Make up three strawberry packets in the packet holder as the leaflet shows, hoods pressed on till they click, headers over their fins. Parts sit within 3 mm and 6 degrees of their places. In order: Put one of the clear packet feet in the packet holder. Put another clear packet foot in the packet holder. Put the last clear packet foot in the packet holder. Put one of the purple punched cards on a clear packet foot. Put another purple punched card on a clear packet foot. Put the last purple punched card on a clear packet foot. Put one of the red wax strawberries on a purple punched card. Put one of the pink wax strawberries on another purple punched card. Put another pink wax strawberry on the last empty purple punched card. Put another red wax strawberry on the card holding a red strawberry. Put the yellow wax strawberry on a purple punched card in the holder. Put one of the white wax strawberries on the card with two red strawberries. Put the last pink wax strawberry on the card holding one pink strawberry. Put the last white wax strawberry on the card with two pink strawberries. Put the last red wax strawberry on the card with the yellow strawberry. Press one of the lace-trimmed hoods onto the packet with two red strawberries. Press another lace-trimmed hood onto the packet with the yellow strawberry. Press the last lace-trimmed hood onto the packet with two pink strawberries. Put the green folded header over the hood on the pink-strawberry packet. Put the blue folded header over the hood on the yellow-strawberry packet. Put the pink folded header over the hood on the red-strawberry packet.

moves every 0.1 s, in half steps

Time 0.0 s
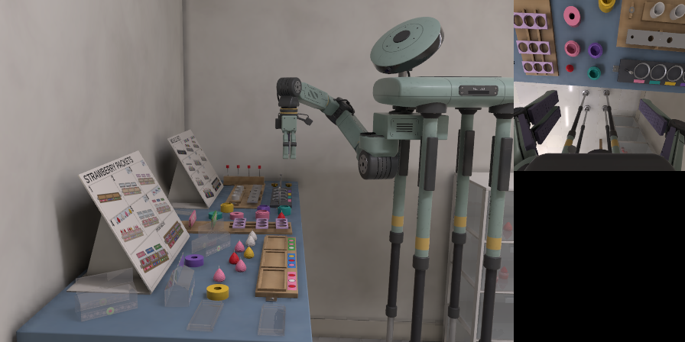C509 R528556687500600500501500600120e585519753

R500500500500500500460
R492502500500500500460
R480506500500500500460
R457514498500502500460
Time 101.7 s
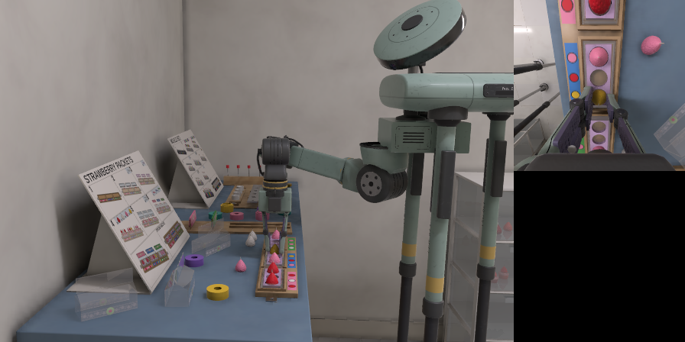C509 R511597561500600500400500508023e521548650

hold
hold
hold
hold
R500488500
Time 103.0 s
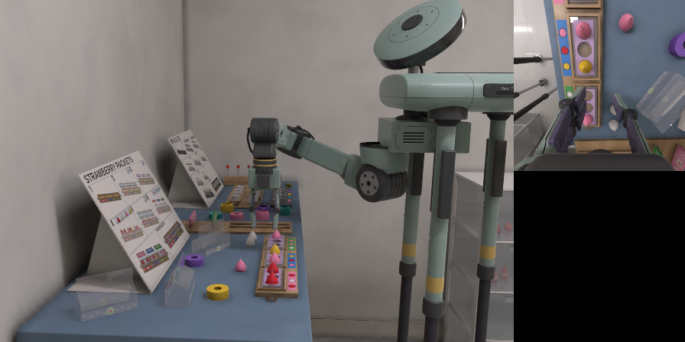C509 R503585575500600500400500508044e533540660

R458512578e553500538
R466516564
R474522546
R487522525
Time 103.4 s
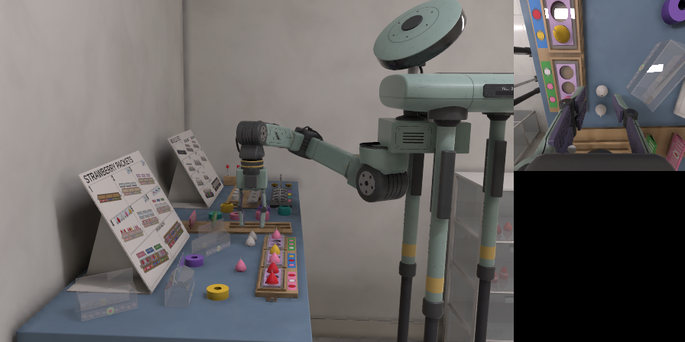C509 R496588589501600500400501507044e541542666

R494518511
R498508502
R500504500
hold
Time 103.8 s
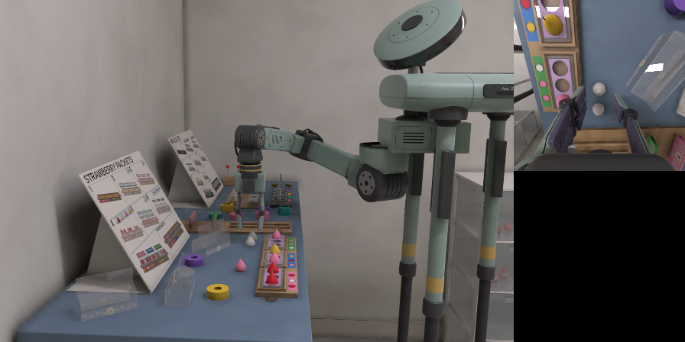C509 R495591591500600500400500508044e542544667

hold
hold
R500512500
R500526500
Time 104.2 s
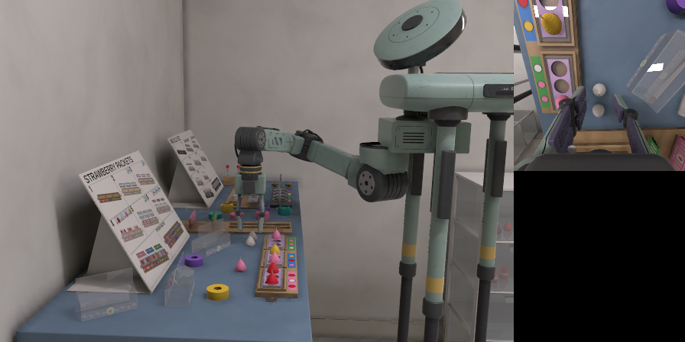C509 R495593591500600500400500508044e542544667

R500536500
R502538500e500512502
R502532500
R500518500
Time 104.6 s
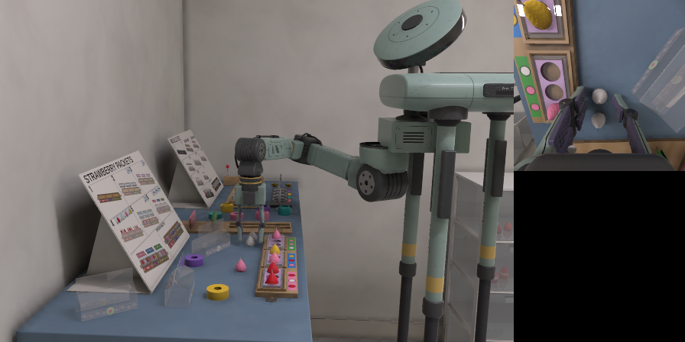C509 R495600591500600500400500508044e542547668

R500508500
hold
hold
R500500500500500500475
hold
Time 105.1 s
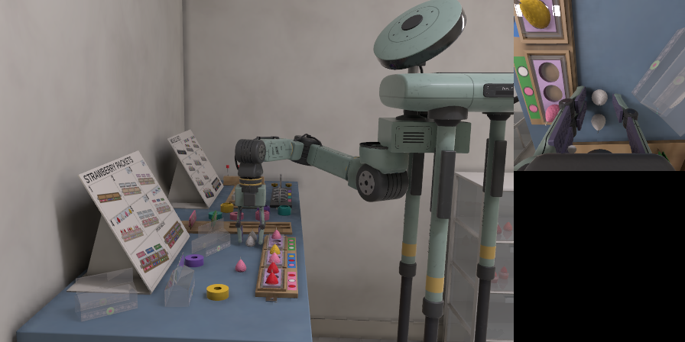C509 R495601591500600500400500508043e542548668

hold
hold
hold
hold
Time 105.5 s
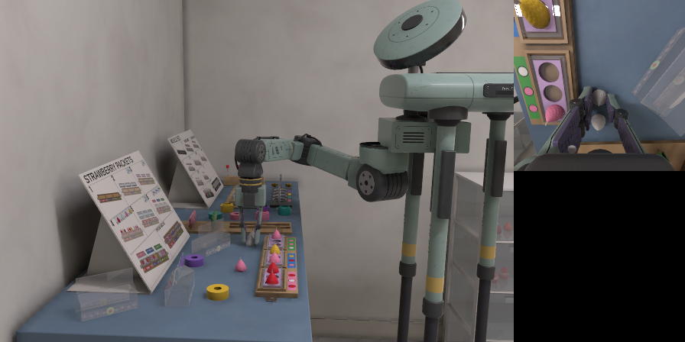C509 R495601591500600500400500508023e542548668

hold
hold
R500500500500500500496
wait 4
R500486500
R500470498
R502456487
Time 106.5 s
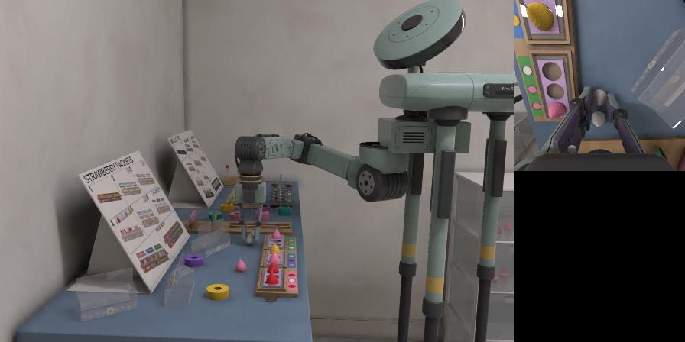C509 R495597591500600500400500508022e542547668

R504448471
R511452441e463460467
R516466417e447460451
R517476403e437466439
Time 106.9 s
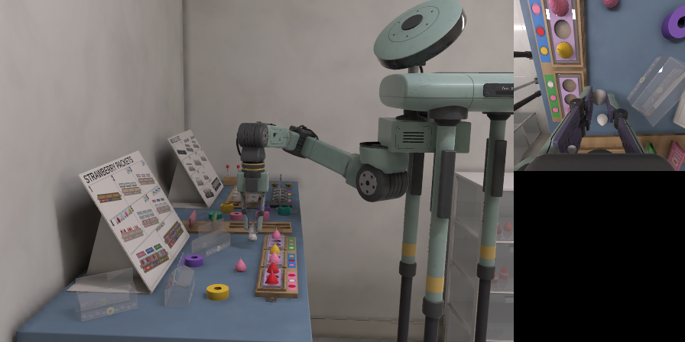C509 R497588579500600501400500508022e534539660

R517484399e438470433
R518486396e438470427
R519486398e444474423
R517486399e447474419
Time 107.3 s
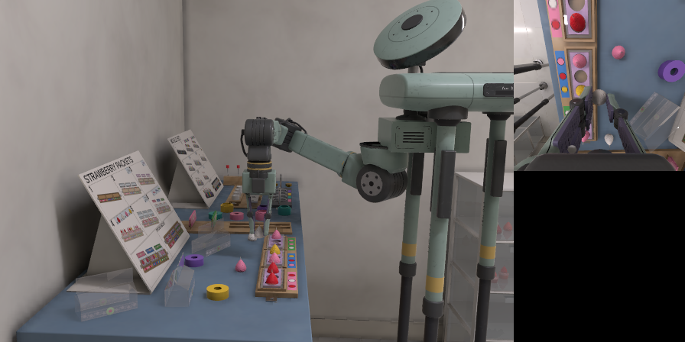C509 R501584556500600501400500508022e520532644

R517488399e452476414
R519488398e458478411
R517488401e464480409
R516490405e462502410
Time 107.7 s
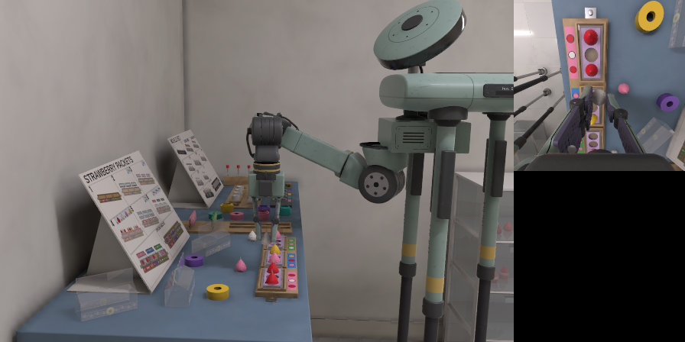C509 R505581534500600501400500508022e511527624

R514498416e462526420
R511516435
R508532458
R502544481
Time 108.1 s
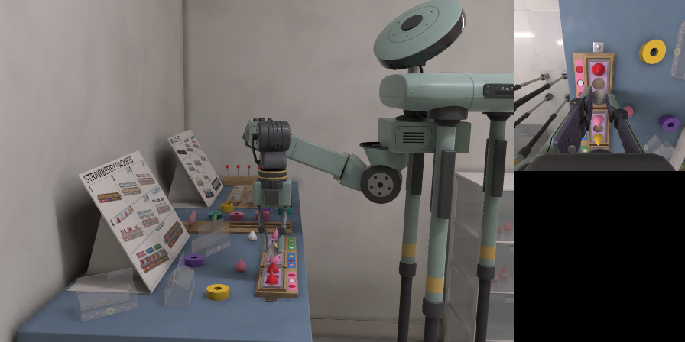C509 R508584520500600501400500508022e505531609

R501550496
R500542500
R500526500
R500510500
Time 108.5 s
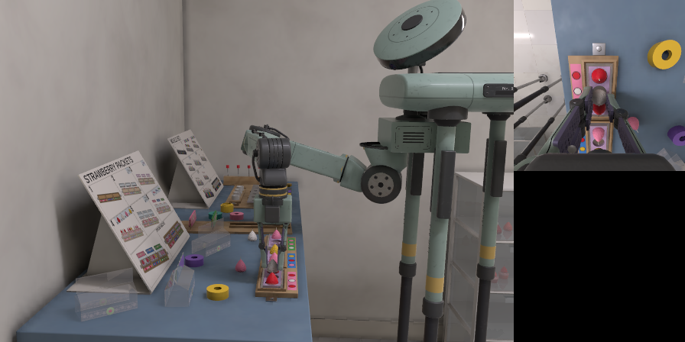C509 R508593519500600500400500508022e503536609

hold
R500500502
hold
R500500500
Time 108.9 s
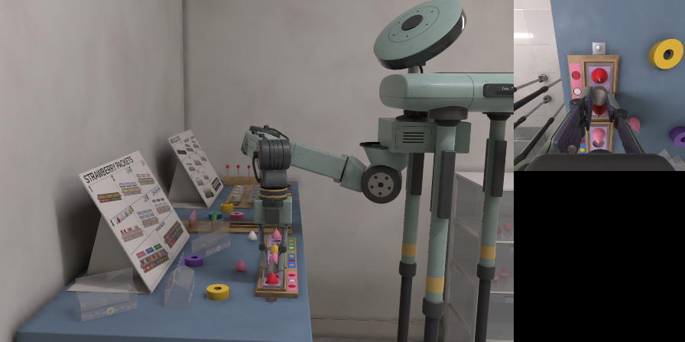C509 R508593519500600500400500508022e503536609

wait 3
R500502500
R500508500e502494500
R500510498e500498500
R500510498
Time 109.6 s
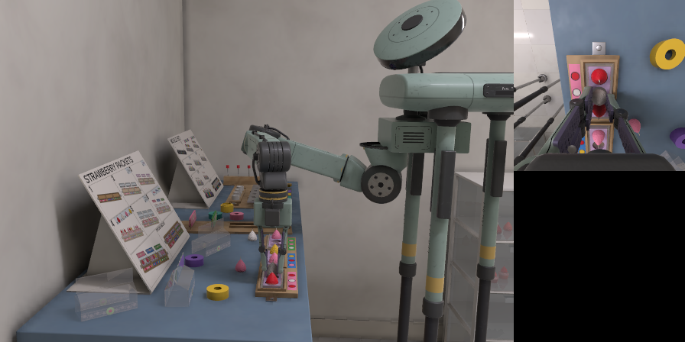C509 R508595519500600500400500508022e503536609

R500512500
R500512500
R502508500
R502504500
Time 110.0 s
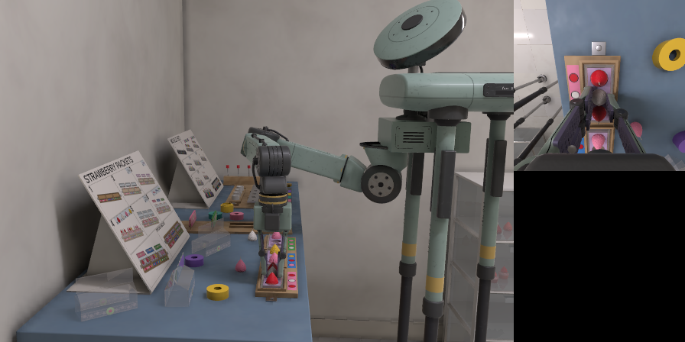C509 R508597519500600500400500508022e503537609

R500502500500500500511
hold
hold
hold
